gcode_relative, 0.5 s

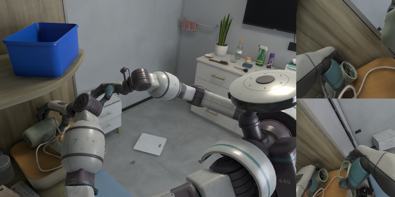R 752 302 184, 8 85 -53, 97 -18 -15, 67, tips 21 14 154, 30 101 155, 6 103 154. L 780 505 141, 35 37 -86, -87 -21 -44, 70, tips 23 -14 154, 30 -105 155, 6 -105 155. Camera -127 819 781, 62 -61 -49, -69 -72 3

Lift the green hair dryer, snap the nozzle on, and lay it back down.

T1 G91 G1 X1.4 Y42.2 Z36.4 A8.0 B8.2 C-2.0 S52.8
T2 G91 G1 X-24.5 Y-5.7 Z29.8 A-15.3 B-3.2 C6.5 S55.5
